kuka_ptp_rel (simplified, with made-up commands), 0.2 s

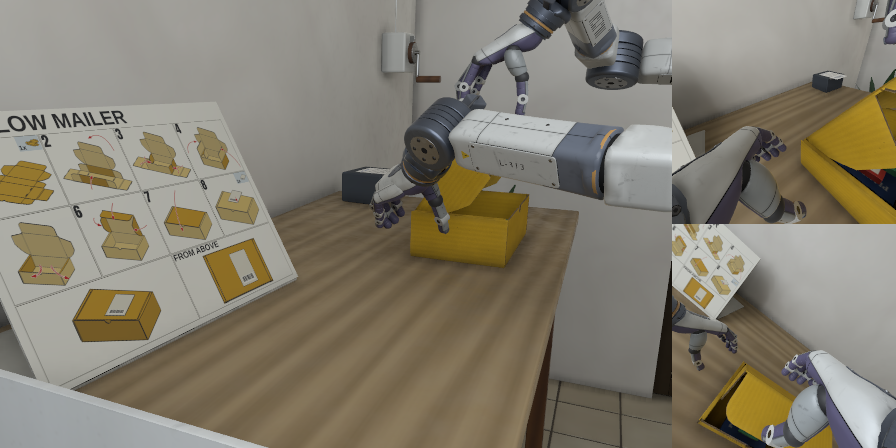R joints 90 6 -69 86 51 -101 71, 589 64 1033, 0 1 -100, 100 -2 0, 75, tips 15 2 124, 21 92 125, 4 91 125, -12 92 121, -28 93 108. L joints 61 45 -57 73 99 -53 1, 669 203 864, -13 -52 -84, -93 35 -7, 74, tips 15 -2 124, 21 -91 125, 4 -91 125, -13 -92 122, -27 -92 108. Torso joints 611. Base. Camera 415 1091 1079, 40 -89 -24, -91 -41 0

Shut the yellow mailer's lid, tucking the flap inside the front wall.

R: PTP_REL {A1 -0.12, A2 -0.27, A3 -0.49, A4 -0.33, A5 -0.17, A6 0.43, A7 0.18}
R: GRIP(74.1)
L: PTP_REL {A1 -0.70, A2 -4.44, A3 -0.28, A4 -4.26, A5 0.04, A6 1.71, A7 -3.64}
L: GRIP(73.6)
SET_torso({t1 3.4})
